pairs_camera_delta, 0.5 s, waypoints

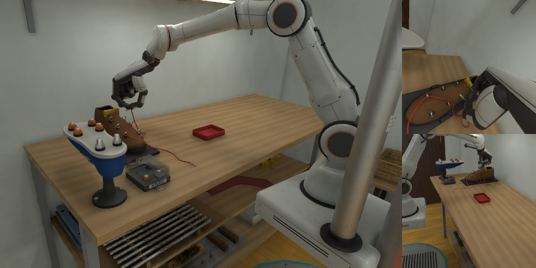R -266 -94 1030, -4 92 39, -99 -10 14, 0, tips 25 57 155, 27 74 157, 10 63 92, -14 60 82, -31 58 74. Base. Camera 445, 4 -93 -37

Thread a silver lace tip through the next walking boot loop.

position x=-26 y=+18 z=-29 rotation rx=+6.9 ry=-5.5 rz=-2.6 thumb thumb_x=+0 thumb_y=+3 thumb_z=-2 index index_x=+0 index_y=-3 index_z=-2 middle middle_x=+0 middle_y=-1 middle_z=+3 ring ring_x=+0 ring_y=-1 ring_z=+3 little little_x=+1 little_y=-1 little_z=+3 | base forward=+0 left=+0 turn_left=+0.0
